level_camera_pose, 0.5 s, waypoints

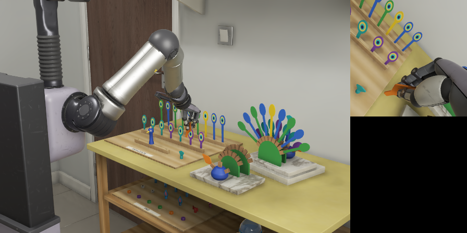R 47 510 1657, -6 99 10, 73 -2 68, 0, tips 12 36 104, 20 45 105, 6 45 105, -9 35 48. Base. Camera 660, 0 27 96, 100 1 0
R512627664494599510573498568000t500500500i500500500m500500500r500500500 B500500500

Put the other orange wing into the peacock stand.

R527621643479593529574496567000t507537475i495480489m498482488
